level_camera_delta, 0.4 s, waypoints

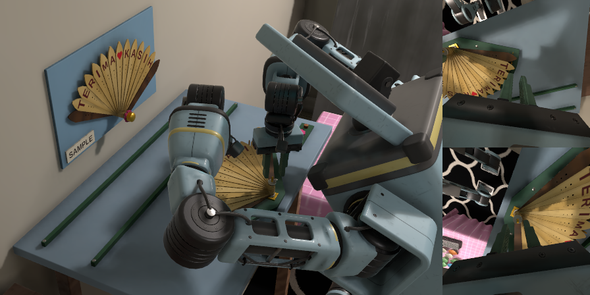R 155 817 1088, 0 100 0, -98 0 -22, 30. L -14 756 958, 0 100 1, -82 1 -58, 14. Base. Camera 1700, 2 57 82, 100 -3 0

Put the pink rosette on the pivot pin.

R525488565501467500514 L500500501 B500500500
